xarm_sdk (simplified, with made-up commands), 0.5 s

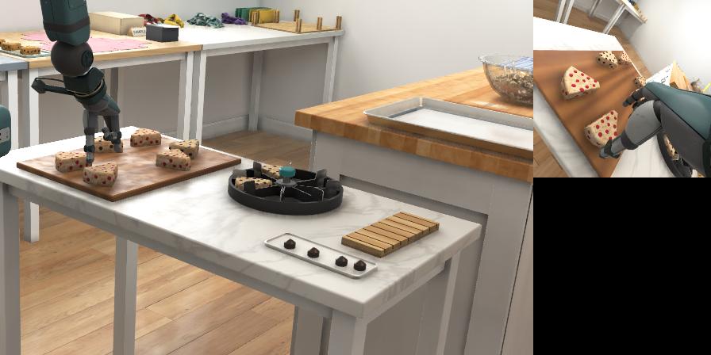R 499 -54 79, 0 -8 -100, 100 -4 0, 60, tips 15 -4 125, 15 98 125, 6 43 74. Base. Camera -882 -834 534, 91 28 -30, 32 -94 8
arm.set_servo_cartesian([498.5, -53.9, 78.9, 179.9, 4.5, 87.5])
arm.set_gripper_position(528)
arm.move_thumb(14.7, -4.0, 124.6)
arm.move_index(14.9, 98.0, 125.3)
arm.move_middle(6.4, 43.3, 74.0)
base.move(0.0, 0.0, 0.0)

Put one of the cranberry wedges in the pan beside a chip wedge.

arm.set_servo_cartesian([499.4, -54.3, 44.0, 180.0, 4.5, 88.1])
arm.move_index(15.0, 98.3, 125.2)
arm.move_middle(6.4, 43.3, 74.1)
base.move(-0.1, 0.0, 0.0)
